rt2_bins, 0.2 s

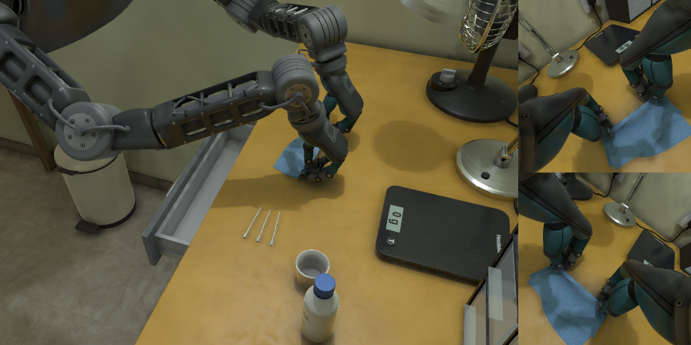R 650 -57 923, -30 0 -96, 91 30 -28, 0, tips 15 39 125, 21 51 126, 4 50 125, -13 47 121. L 635 52 925, -27 -10 -96, -96 -1 27, 0, tips 16 -40 125, 22 -52 126, 4 -49 125, -12 -47 122. Base. Camera 865 -679 1561, -34 62 -71, 88 48 0

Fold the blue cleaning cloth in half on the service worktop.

0 126 128 134 129 124 123 255 128 128 128 128 128 128 128 128 128 128 128 128 127 128 130 129 124 124 255 128 128 128 128 128 128 128 128 128 128 128 128 128 128 128
